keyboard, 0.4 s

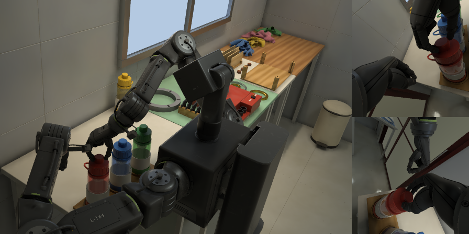R -146 723 912, 0 100 0, -99 0 -15, 27, tips 13 20 104, 20 59 105, 6 59 105, -8 35 47, -18 35 43. L -248 735 861, 0 100 0, 27 0 -96, 0, tips 13 -37 104, 20 -45 105, 5 -42 105, -8 -34 51, -18 -34 46. Base. Camera 1736, 7 51 86, 99 -13 0

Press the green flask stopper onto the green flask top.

R> a7 r29 w33 z11 thumb 0 -6 0 index 0 5 0 middle 0 6 0 ring 0 -1 3 little 0 -1 3 L> d3 r13 w3
